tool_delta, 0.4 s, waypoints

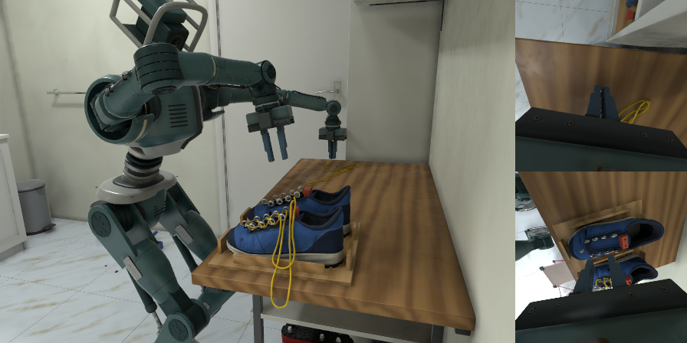R 45 234 989, 18 97 -14, 93 -22 -31, 26. L 313 401 1669, 1 100 1, 89 -1 -45, 4. Base. Camera 435, -1 27 96, 100 3 0

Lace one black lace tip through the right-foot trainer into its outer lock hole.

R496495501501504502492 L456500460499500500496 B500500500
